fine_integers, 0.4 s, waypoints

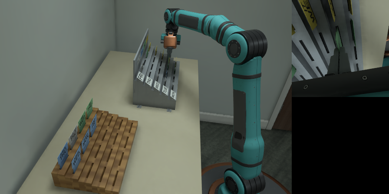R 436 -621 169, 0 13 -99, -100 6 1, 0. Base. Camera 473 739 812, 5 -82 -58, -99 -9 4
43618,-62063,16929,-20903,22182,1452,23,0,0,0

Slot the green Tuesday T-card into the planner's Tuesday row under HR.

43610,-62075,12854,-20904,22181,1446,46,-3,24,1
